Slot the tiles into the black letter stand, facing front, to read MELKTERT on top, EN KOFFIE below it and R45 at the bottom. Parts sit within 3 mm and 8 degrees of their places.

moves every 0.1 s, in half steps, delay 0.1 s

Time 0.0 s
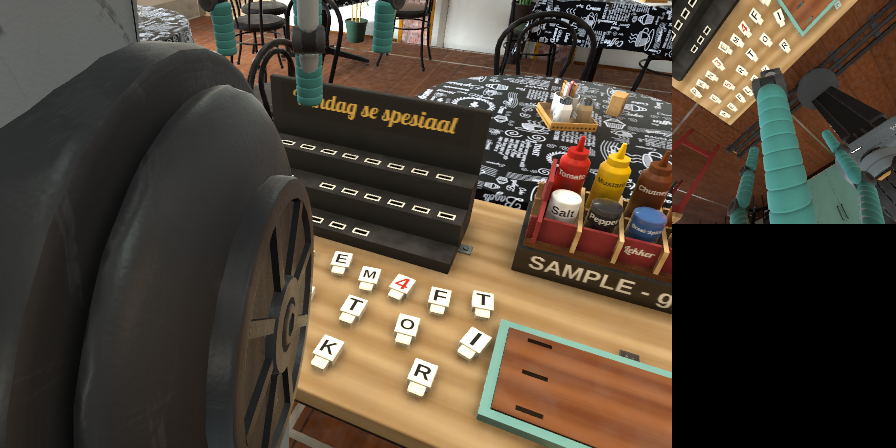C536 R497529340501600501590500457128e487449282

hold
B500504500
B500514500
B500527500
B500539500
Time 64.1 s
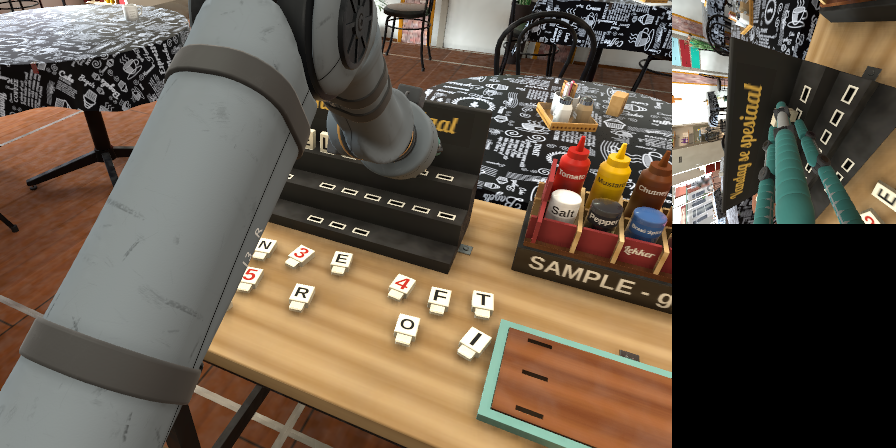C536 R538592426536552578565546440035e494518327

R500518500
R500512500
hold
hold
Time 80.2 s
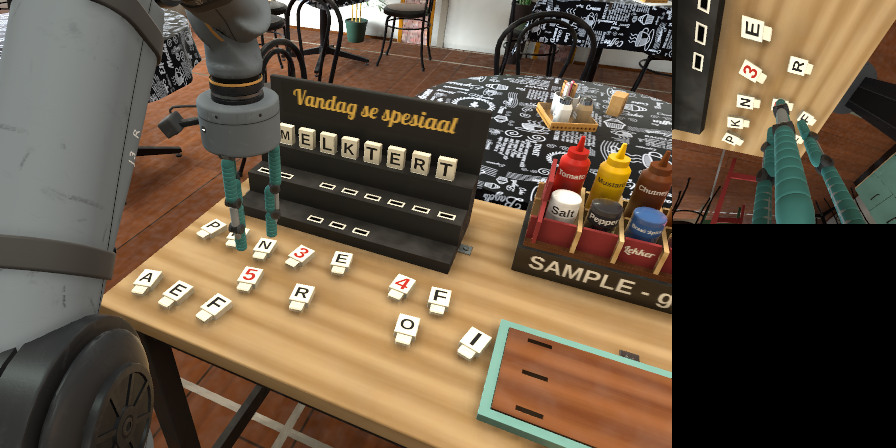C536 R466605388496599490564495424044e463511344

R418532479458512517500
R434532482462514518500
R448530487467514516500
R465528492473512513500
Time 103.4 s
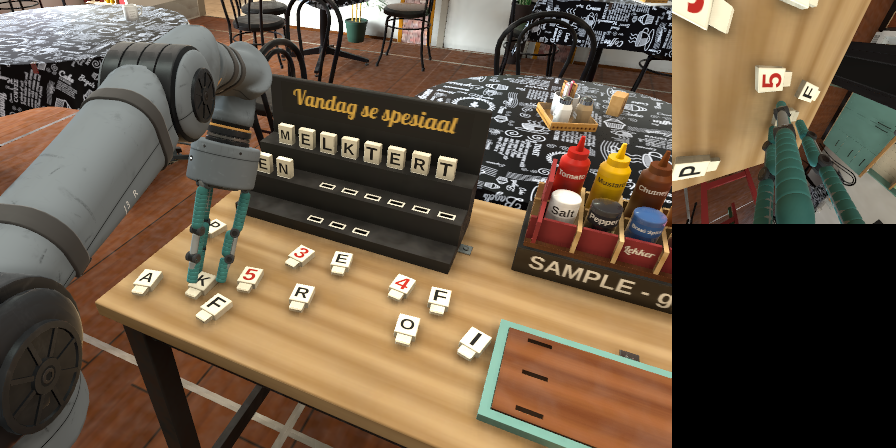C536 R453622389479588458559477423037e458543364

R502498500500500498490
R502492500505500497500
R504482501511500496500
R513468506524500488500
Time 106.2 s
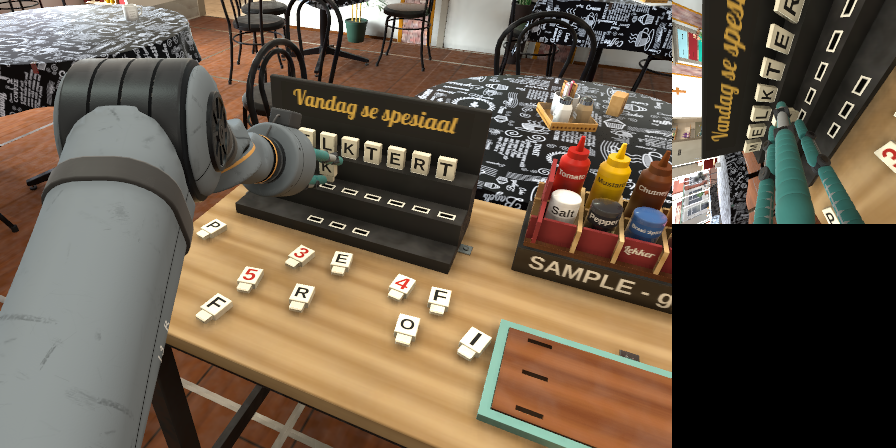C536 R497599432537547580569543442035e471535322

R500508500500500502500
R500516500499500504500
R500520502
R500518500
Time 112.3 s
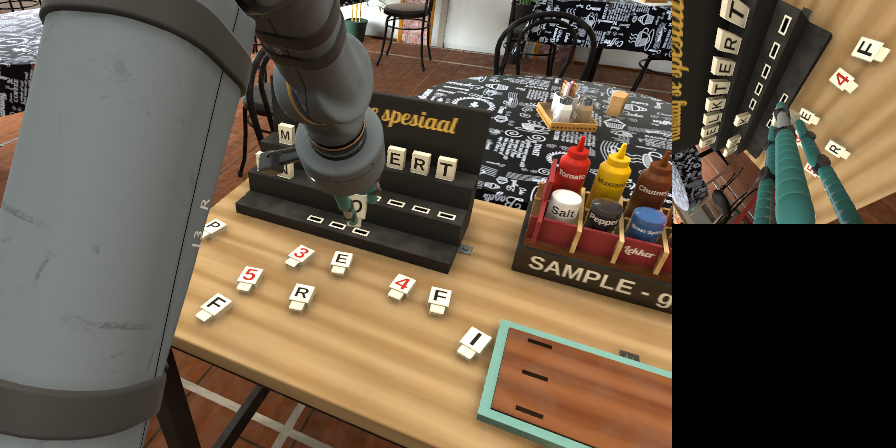C536 R509596405517575564574533441035e484503315

R479490594551514489500
R491500582549516486500
R503510563543518485500
R507518550537516486500
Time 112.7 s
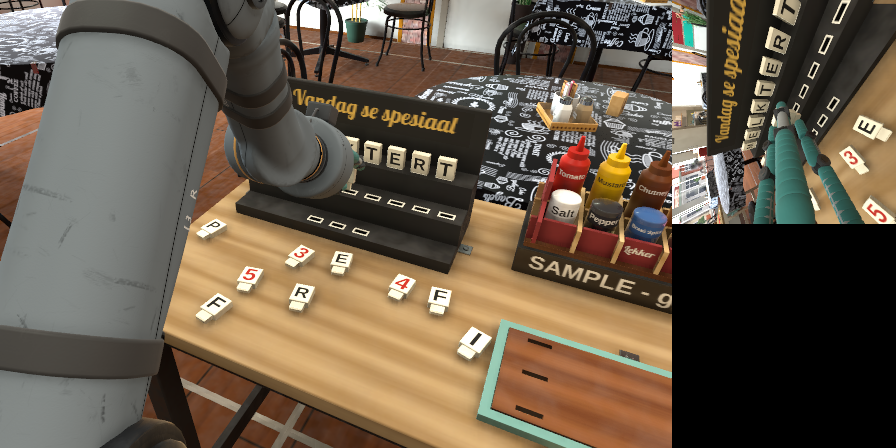C536 R507595422532546583571547447035e478513328

R506520534526512490500
R505516519516508493500
R503512509
R502512502502500498500
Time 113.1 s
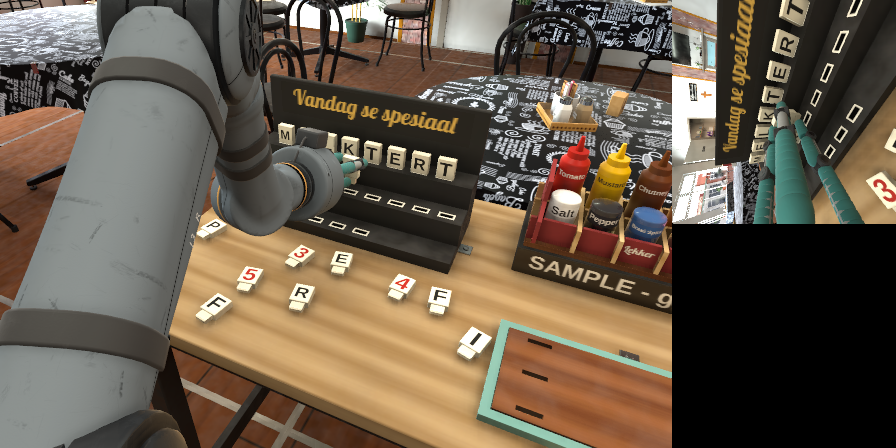C536 R508598427539533586570549449035e476523335

R500510500
R500506500
hold
hold
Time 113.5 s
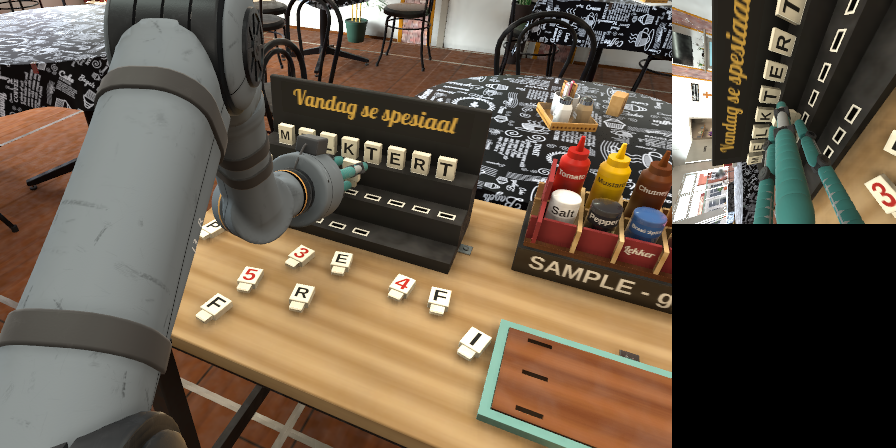C536 R508599427539532586570550449035e476524336

hold
R500510502498502500500
R498518502
R498520500
R500516498
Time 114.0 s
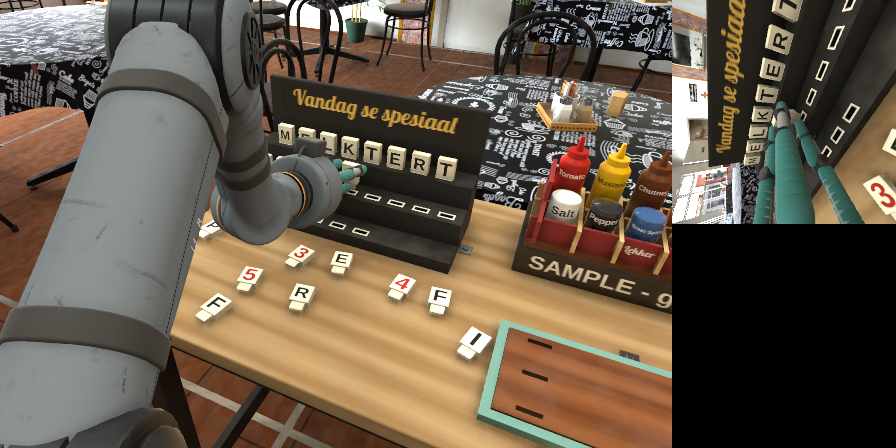C536 R507602427540533585570549448035e475526337

R502510498
hold
hold
hold
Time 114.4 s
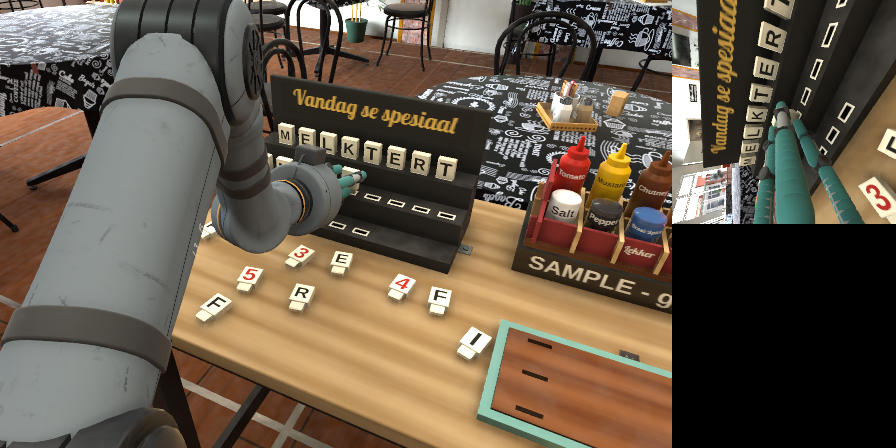C536 R508604427540533585570549448035e476527337

R500500500491500504500
R498498500480500509500
R498498498478500510500
R497502495478500510500
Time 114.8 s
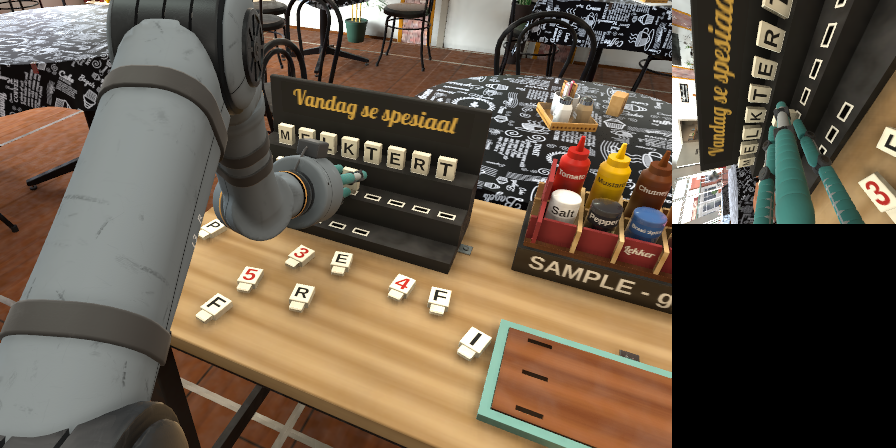C536 R508603427538542582568547444035e476521336

R497510495
R498514498
R500510500500500500500
hold
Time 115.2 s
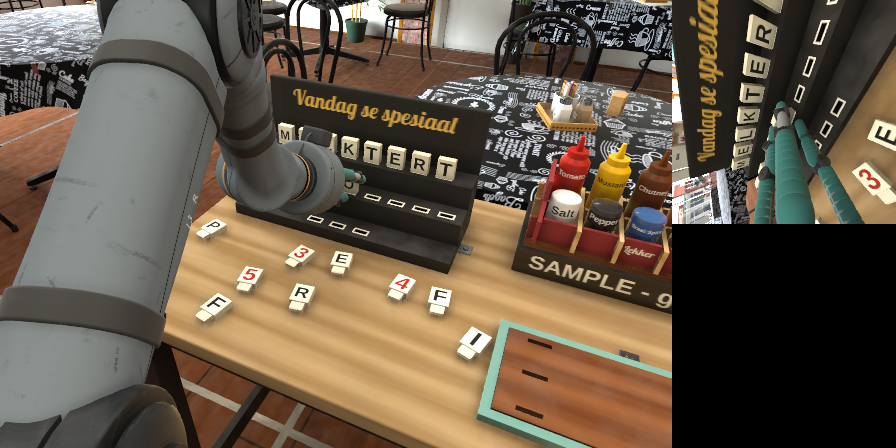C536 R507605427537549579566545440035e476520337

hold
R500504500500500502510
R500504500500500502504
R500500498496496501500
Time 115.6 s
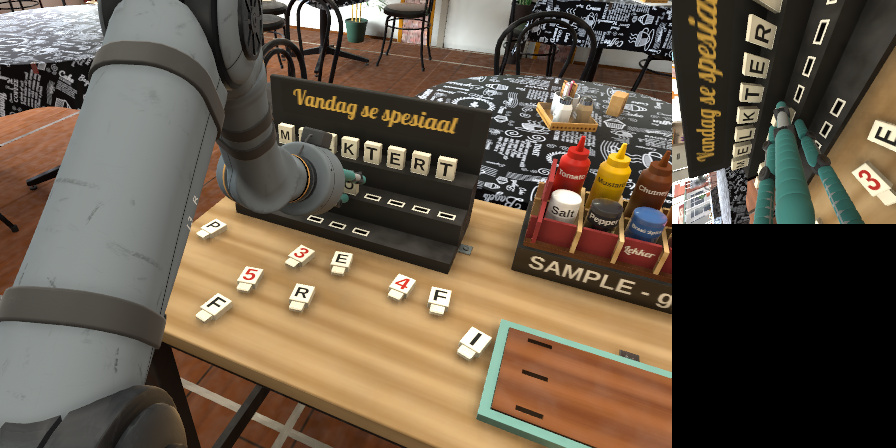C536 R507606426536550579566545440038e476520337

R497492491489490504500
R490486478480484511505
R480478464467476516500
R467478447456474517500
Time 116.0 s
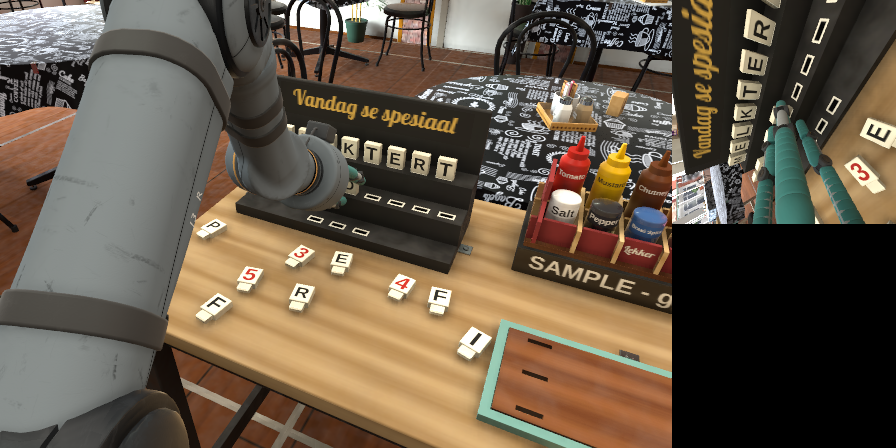C536 R505604423526560575569542442041e480512330

R455482433452474516500
R436490424449478515500
R428498414445484514500
R418510412443490512500
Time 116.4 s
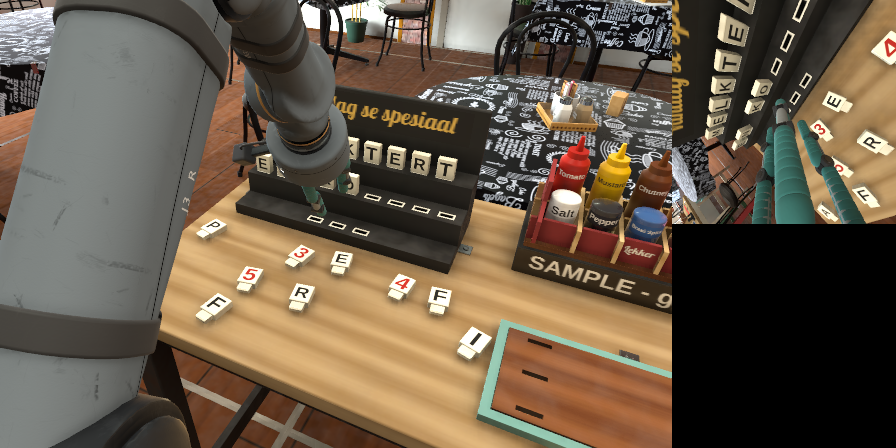C536 R495601408507585551575530441044e478502325

R416518412441496510500
R419520416439502509500
R426524426441508510500
R432526437443514510500
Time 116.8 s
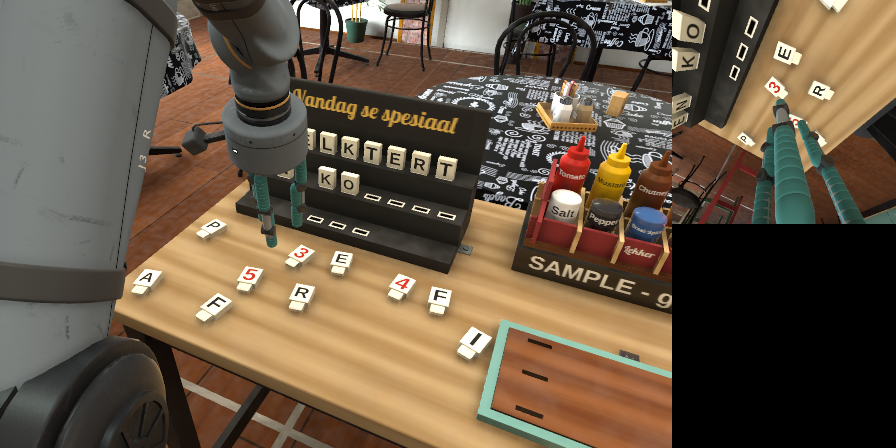C536 R477604390498599512574509434044e469503333

R439528444443520512500
R447530454447524513500
R457532466450528516500
R468530476457530515500
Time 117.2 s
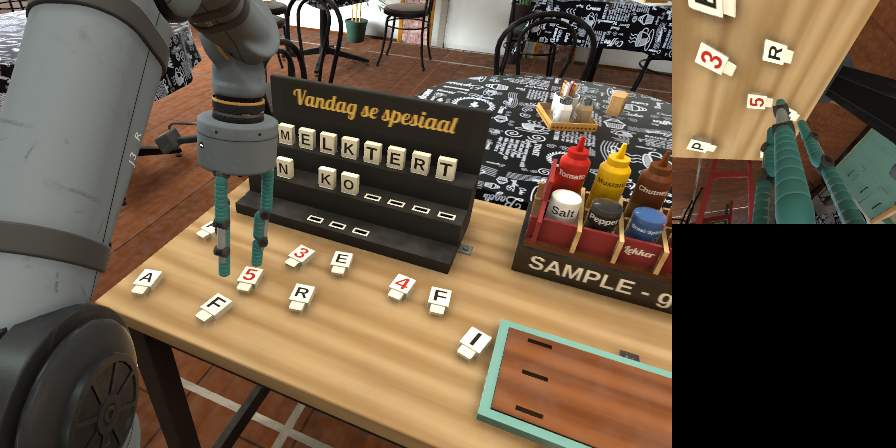C536 R465610379487596474563488423044e466516349

R478530484463528514500
R487526492472524511500
R494518499482516509500
R498510500493508505500
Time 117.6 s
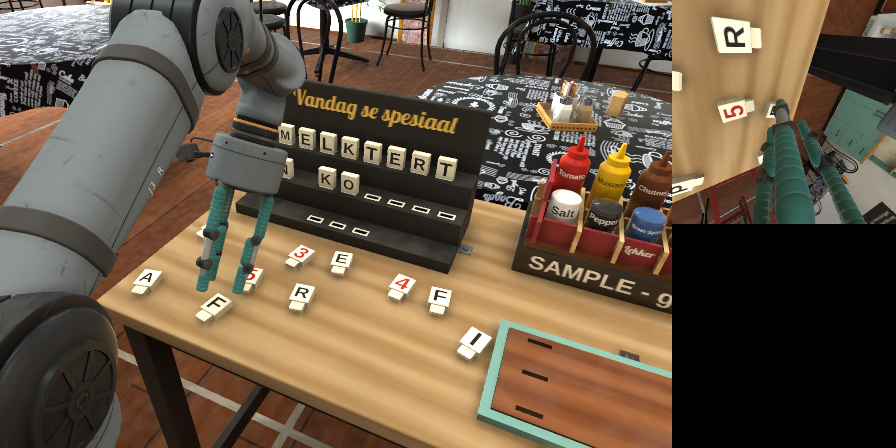C536 R461616376471584455549473417044e470532357

R498506500498504502500
R500504500
hold
hold
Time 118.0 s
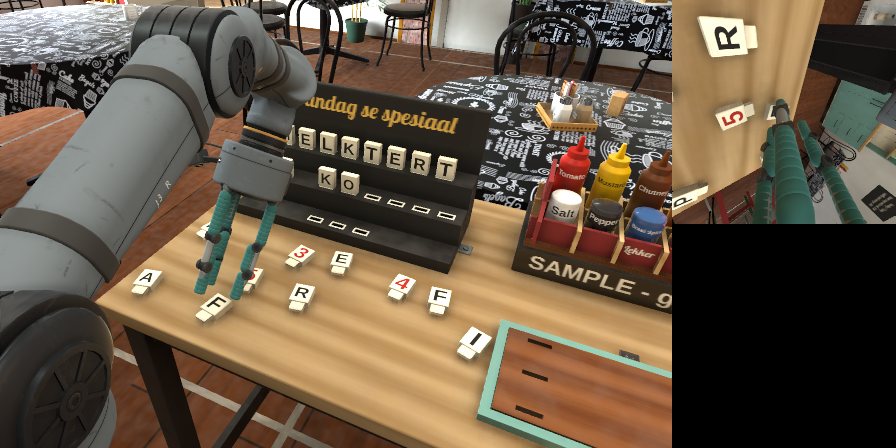C536 R461617376468583454547472416044e470534358

hold
R500512502
R500524502
R500526502
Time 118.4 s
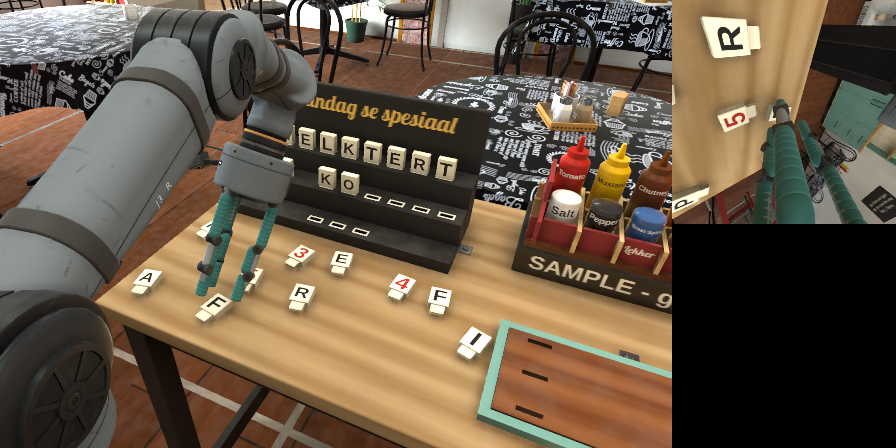C536 R461620376468583454547472417044e470536358

R500520502500500500491
R500510500
hold
hold
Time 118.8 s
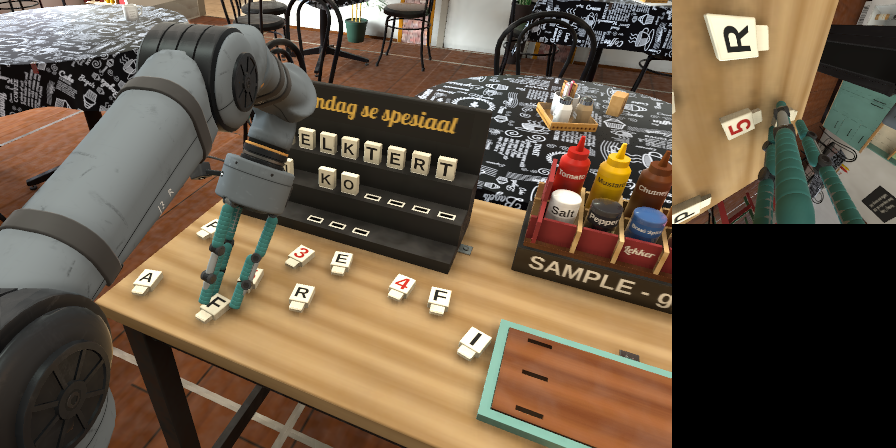C536 R461622376468583454547472417037e470538359

R502498500502500500490
R502492500504498499500
R504482503507496495500
R513470506518490491500
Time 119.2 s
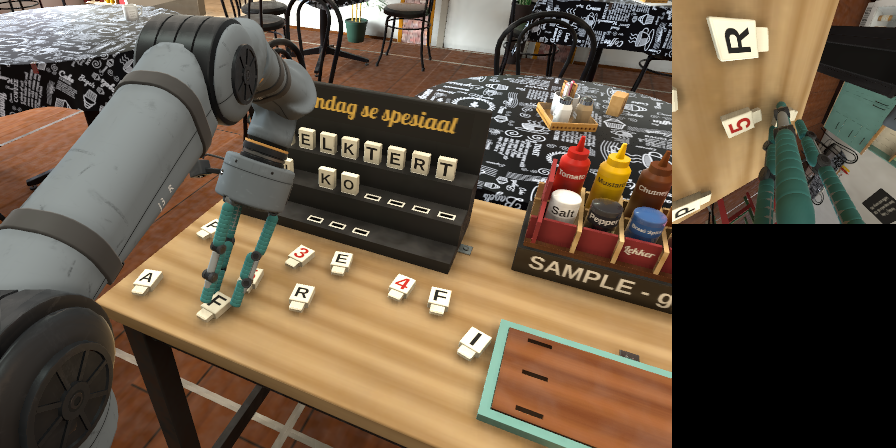C536 R462620377470585456548474416035e470534358

R526460513531484485500
R543450522540482481500
R559446533544482481500
R571446543546484482500e517428426
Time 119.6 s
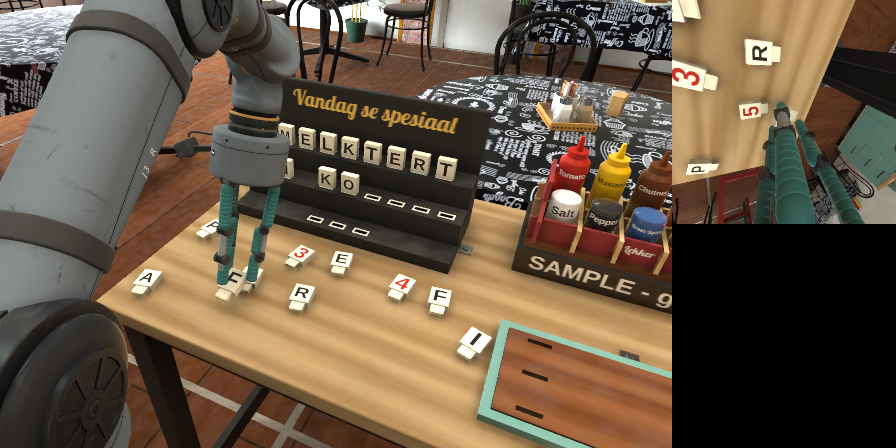C536 R471610381487597479557490418035e469513346

R580450551548488482500
R585454556550490483500
R585458560552492483500
R584464564552496483500
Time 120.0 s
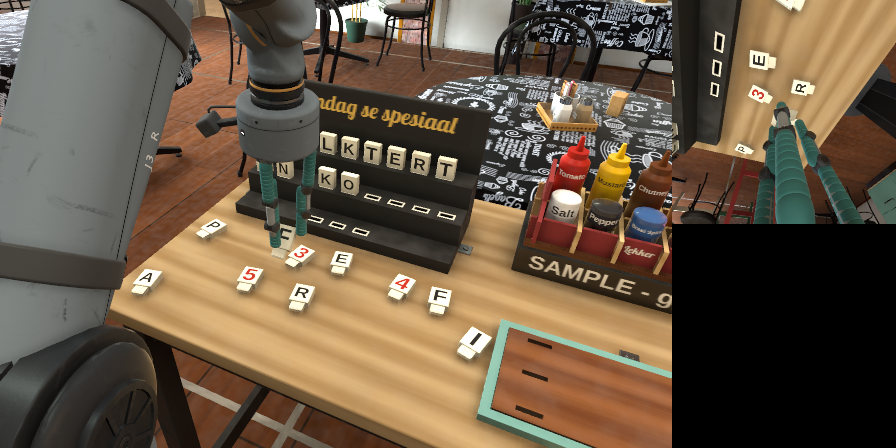C536 R489600393501599516563511423035e475503330

R583468568552500483500
R583474572552502483500
R579482571550504483500
R571492570550508481500
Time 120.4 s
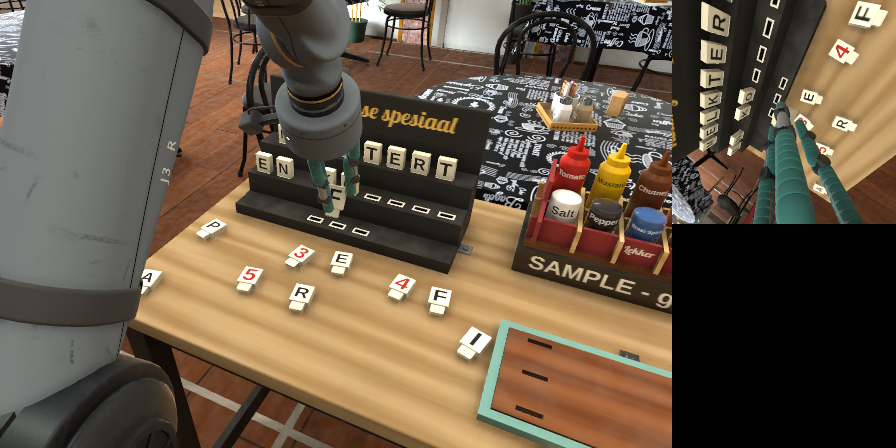C536 R507594408514585550565530431035e481501323

R559500566551512479500
R539510556544512481500
R524518545533510484500
R517518529523510488500
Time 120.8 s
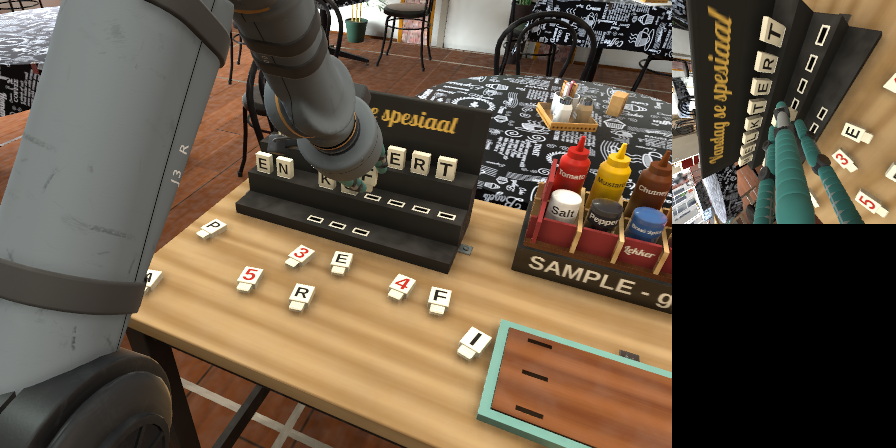C536 R516595420529562573566543438035e481505331

R512516514514508490500
R503514507
R500514502
R500508500
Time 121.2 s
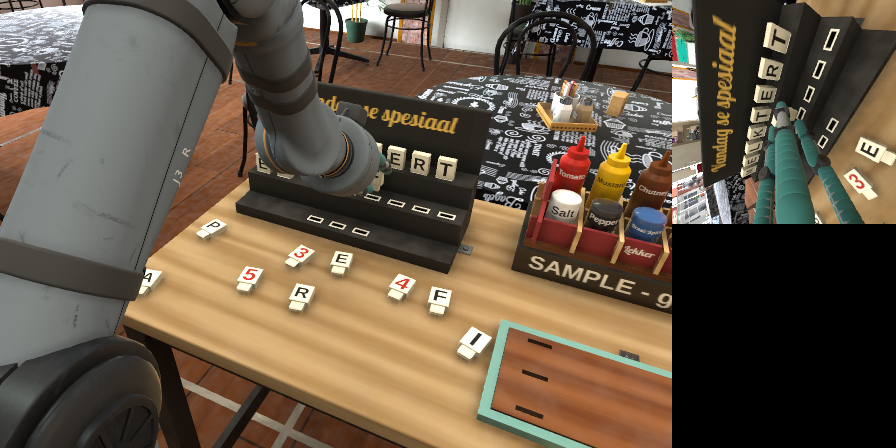C536 R517598422534556575565544438035e481509335

R500504500
R500504500
hold
hold
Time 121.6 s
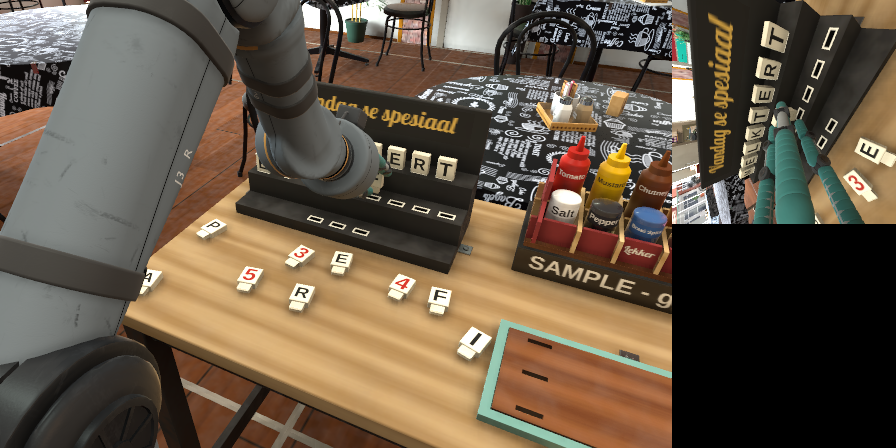C536 R518599422534556575565544438035e481509336

hold
R498508498500500502500
R498516498499502504500
R500518500
R500516502500500502500
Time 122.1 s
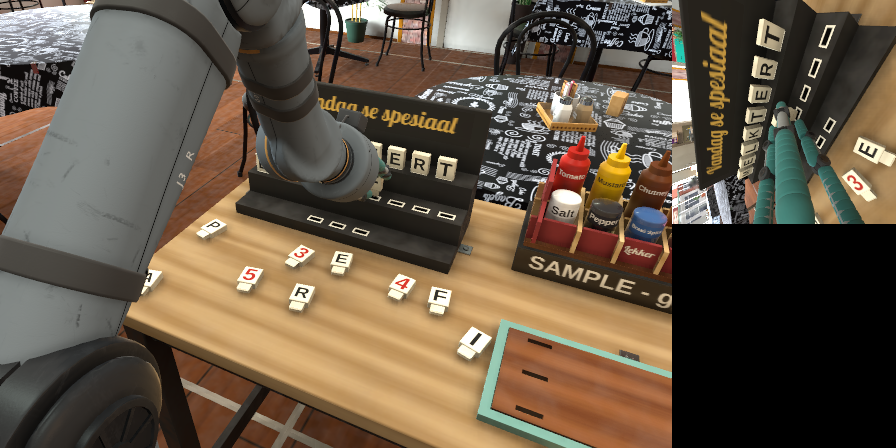C536 R517601422533557575564545437035e481510337

R500518500
R500518498
R500512500
hold
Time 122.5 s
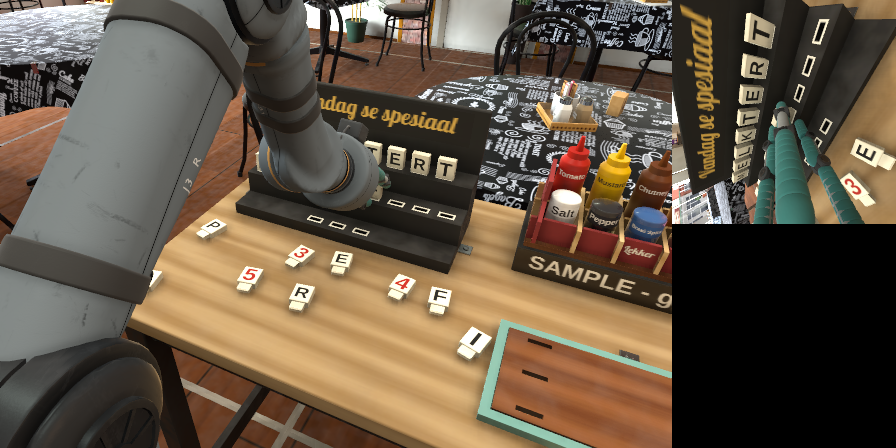C536 R517605422533557575564545438035e482513338

hold
R500502500500500500510
R500502500500500500504
R499498496498500502500
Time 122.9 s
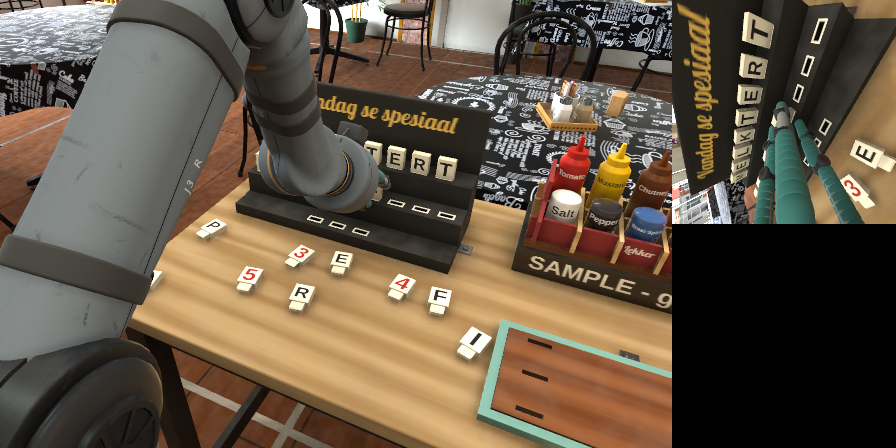C536 R517605422533557575564545438038e482513338

R496490487491498503500
R495484471483498505505
R499480449474496510500
R509482437469494513500
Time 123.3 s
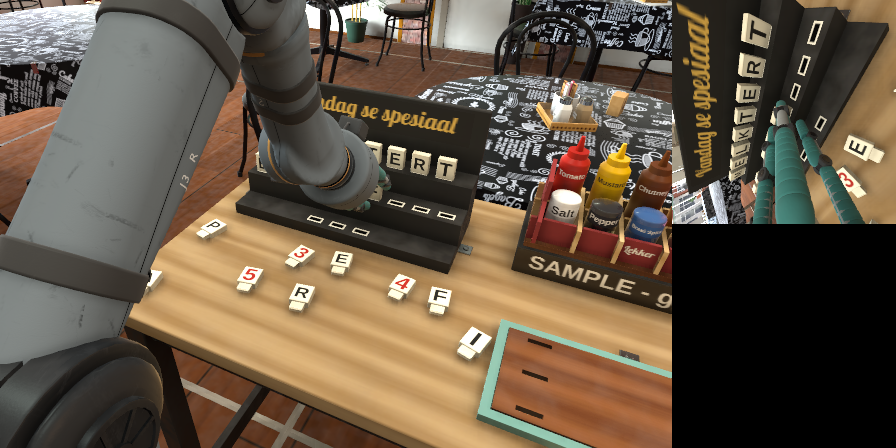C536 R516603417530565570563541434042e482506332

R525492431470496511500
R535502429472496509500
R542512424470496511500e552516438
R555522408465494514500e557520453
